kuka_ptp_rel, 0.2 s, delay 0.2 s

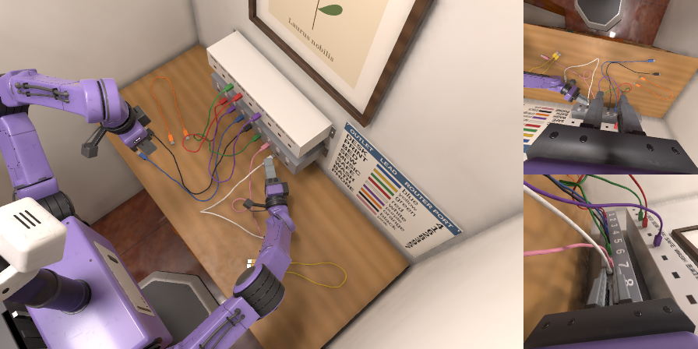R joints 103 -2 24 72 -82 64 89, 646 89 112, 49 87 0, 0 0 100, 12. L joints 156 54 73 113 0 -132 108, 353 200 423, 17 0 -99, 0 100 0, 27. Torso joints 726. Base. Camera 290 -302 1220, 26 31 -91, 78 -63 1

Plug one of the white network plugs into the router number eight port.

R: PTP_REL {A1 -0.84, A2 -0.56, A3 -0.19, A4 -2.11, A5 0.23, A6 -0.67, A7 1.02}
R: GRIP(0.0)
L: PTP_REL {A1 0.05, A2 0.02, A3 0.00, A4 0.04, A5 0.04, A6 -0.01, A7 0.03}
